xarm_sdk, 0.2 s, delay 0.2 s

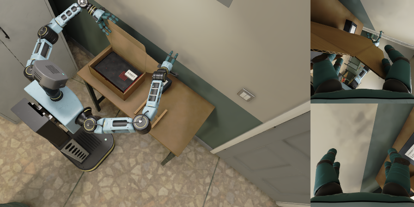R 707 -307 301, 86 18 -47, -46 -10 -88, 112, tips 19 -66 131, 19 66 131, -19 66 131, -19 -66 131. L 621 133 364, 15 -90 -40, 35 -33 88, 100, tips 19 58 131, 19 -58 131, -19 -58 131, -19 59 131. Base. Camera -50 -628 1486, 35 17 -92, 62 -78 10
right.set_servo_cartesian([707.0, -306.6, 301.3, -118.0, -0.1, -78.0])
right.set_gripper_position(850)
right.move_thumb(18.6, -65.6, 131.4)
right.move_index(18.6, 66.0, 131.0)
right.move_middle(-18.6, 65.9, 131.4)
right.move_ring(-18.6, -66.0, 131.0)
left.set_servo_cartesian([621.0, 132.7, 364.0, 114.4, 15.3, 16.5])
left.set_gripper_position(761)
left.move_thumb(18.7, 58.0, 131.4)
left.move_index(18.6, -58.1, 130.9)
left.move_middle(-18.6, -57.5, 131.1)
left.move_ring(-18.6, 59.2, 130.8)
base.move(0.0, 0.0, 0.0)

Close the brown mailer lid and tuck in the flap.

right.set_servo_cartesian([707.2, -306.4, 301.4, -117.9, -0.1, -78.0])
right.move_thumb(18.6, -65.6, 131.3)
right.move_index(18.6, 66.1, 131.2)
right.move_middle(-18.6, 65.8, 131.7)
right.move_ring(-18.6, -66.2, 131.2)
left.set_servo_cartesian([606.0, 132.4, 343.8, 110.0, 0.1, 6.2])
left.set_gripper_position(759)
left.move_index(18.6, -57.8, 131.1)
left.move_middle(-18.6, -57.8, 131.0)
left.move_ring(-18.6, 56.5, 131.2)
